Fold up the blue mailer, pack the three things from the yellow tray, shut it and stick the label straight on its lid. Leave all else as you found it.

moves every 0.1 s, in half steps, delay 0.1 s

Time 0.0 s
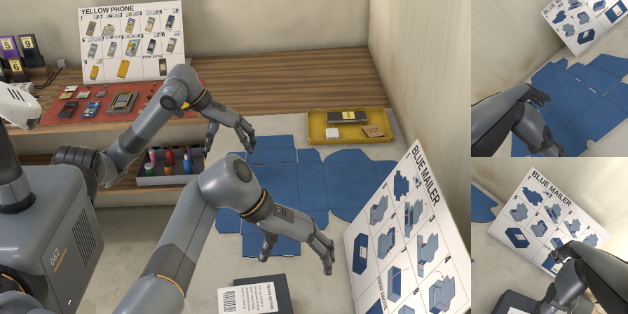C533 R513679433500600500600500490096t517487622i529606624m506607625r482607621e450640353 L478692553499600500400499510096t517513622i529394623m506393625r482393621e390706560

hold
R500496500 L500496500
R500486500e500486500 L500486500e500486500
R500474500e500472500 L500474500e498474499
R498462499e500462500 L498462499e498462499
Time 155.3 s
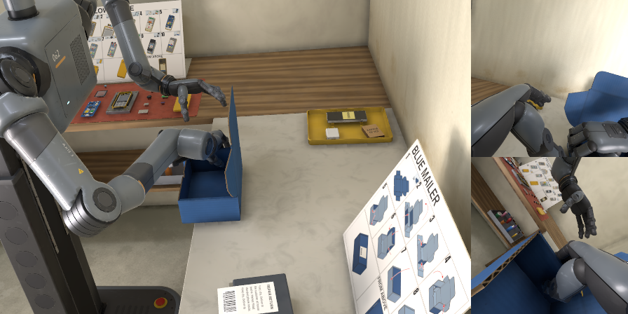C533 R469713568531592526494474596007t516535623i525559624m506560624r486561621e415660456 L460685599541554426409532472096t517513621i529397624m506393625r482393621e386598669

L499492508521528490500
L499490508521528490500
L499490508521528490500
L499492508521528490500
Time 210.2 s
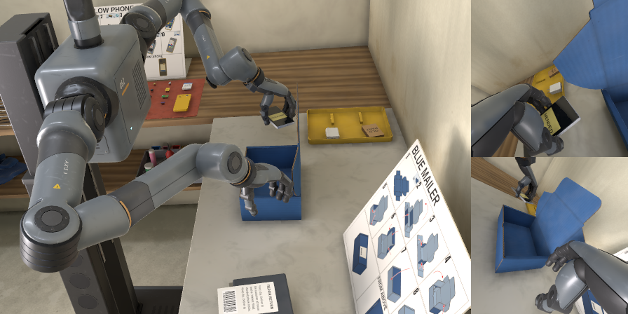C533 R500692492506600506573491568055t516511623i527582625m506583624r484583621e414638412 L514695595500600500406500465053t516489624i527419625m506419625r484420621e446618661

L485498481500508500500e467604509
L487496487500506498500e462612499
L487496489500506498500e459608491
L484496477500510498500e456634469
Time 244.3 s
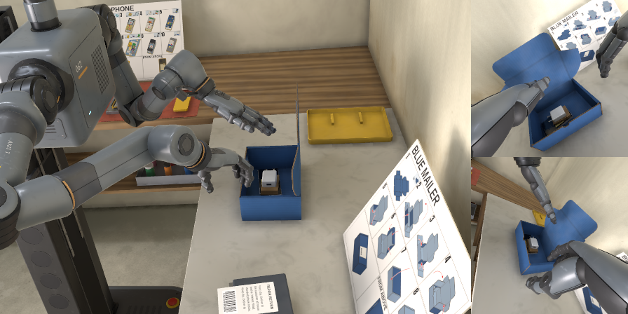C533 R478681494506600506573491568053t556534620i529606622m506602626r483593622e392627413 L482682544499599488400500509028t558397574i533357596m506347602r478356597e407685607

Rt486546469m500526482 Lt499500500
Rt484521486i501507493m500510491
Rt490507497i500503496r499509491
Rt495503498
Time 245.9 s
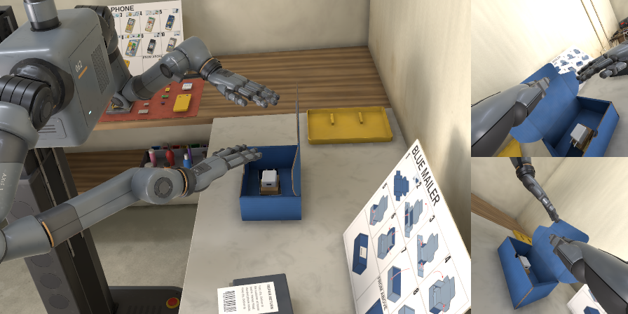C533 R478690506542584533566447553026t558603574i533643597m506650605r478644597e369657428 L490672559527593474422537551028t558397574i533357596m506347602r478356597e393680626

R510518527515504481500 L515482517497520482500e498498502
R525512536511502487500 L518480503497512486500e515498509
R546504545508502493500 L523476480499502492500e531506490
R562498549 L527472456500492496500e546512466
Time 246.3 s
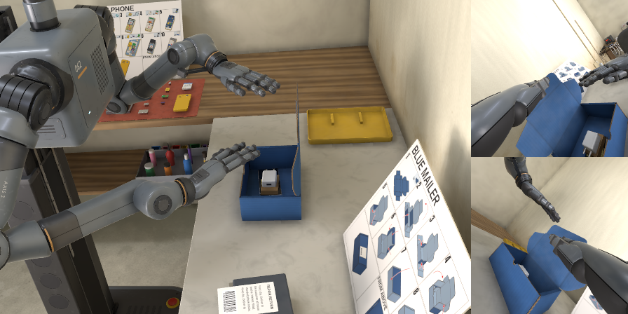C533 R481693513554574540559432545026t558603574i533643597m506650605r478644597e365667440 L494668562534588466436548560028t558397574i533357596m506347602r478356597e392681623

R572494553500500500500 L528470442500488500500
R572492555 L526472440500486500500
R561492543 L530480448498484500500
R546494527 L537490453498484500500
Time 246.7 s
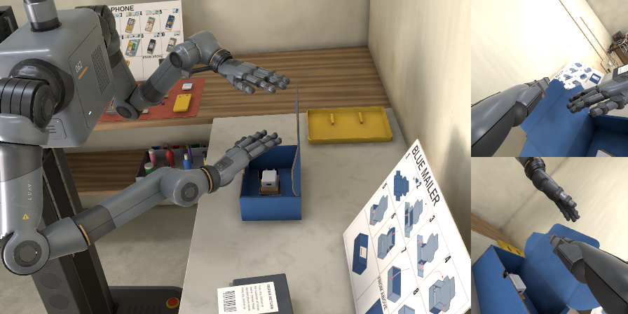C533 R496692524555573541558431544026t558603574i533643597m506650605r478644597e379677450 L500662551538587470432548555028t558397574i533357596m506347602r478356597e403684615

R533498512 L541500455500482500500e542500467
R526500502 L543508457500482498500e539496481
R516500497 L530508474500488498500e523498486
L511504491e506500494
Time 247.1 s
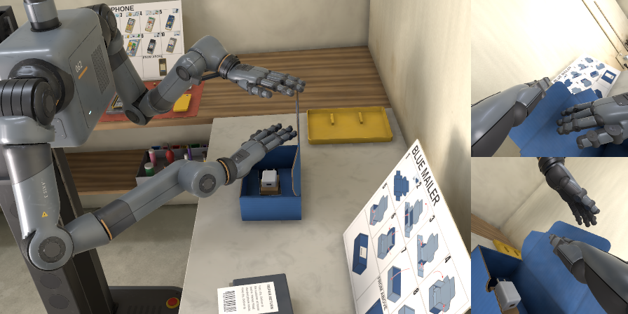C533 R504692528555573541558432544026t558603574i533643597m506650605r478644597e388679453 L508661541541587475425549546028t558397574i533357596m506347602r478356597e412684607

hold
hold
hold
hold
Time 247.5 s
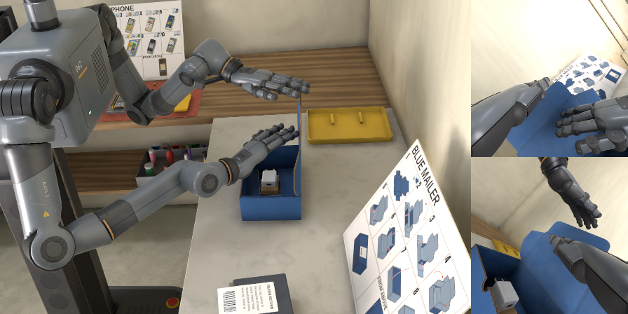C533 R505692528555573541558431544026t558603574i533643597m506650605r478644597e389679453 L510662540542587475425549544028t558397574i533357596m506347602r478356597e413684606

hold
L502500502
hold
L500500500
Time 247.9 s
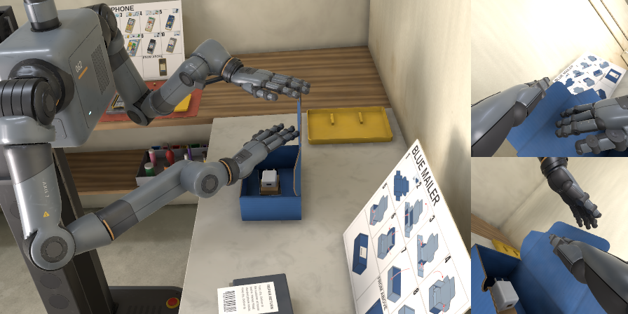C533 R505692528555573541558431544026t558603574i533643597m506650605r478644597e389679453 L510662540542587475425549544028t558397574i533357596m506347602r478356597e413684606

hold
hold
L500518500
L500536500
L496540500
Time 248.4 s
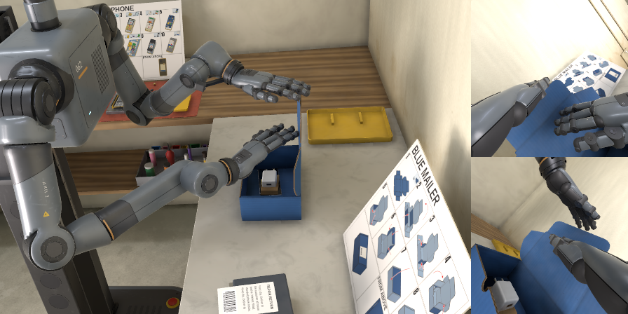C533 R505692528555573541558431544026t558603574i533643597m506650605r478644597e389679453 L510666540542587475425549544028t558397574i533357596m506347601r478356597e411684606

L490536501
L480530502
L468532504
L466536505m500502503
